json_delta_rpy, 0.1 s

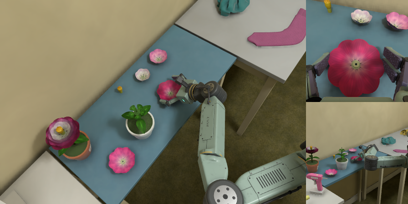R 791 72 23, 78 10 -61, 19 -98 9, 108. Base. Camera 411 483 942, 37 -31 -87, -73 -68 -8

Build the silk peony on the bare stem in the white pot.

{"arm": {"position": {"x": 0.0, "y": 0.1, "z": 5.1}}}
